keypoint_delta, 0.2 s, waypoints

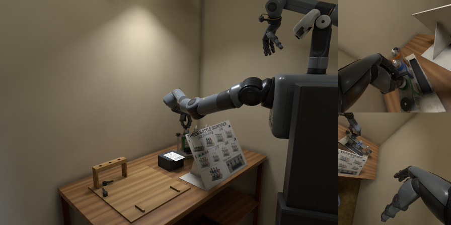R 541 -38 1250, 36 92 -18, -11 23 97, 96, tips 17 -13 122, 29 106 123, 6 107 125, -18 107 121. L 110 446 1520, 6 100 -1, -83 5 -55, 13, tips 17 -34 123, 25 -64 124, 6 -62 124, -14 -43 57. Base. Camera 653, 0 23 97, 100 1 0

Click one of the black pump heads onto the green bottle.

R499500501500500500500500499t500500500i500500500m500500500r500500500 L500496499511500507490501493t503477491i499514495m500510496r500500500 B500500500
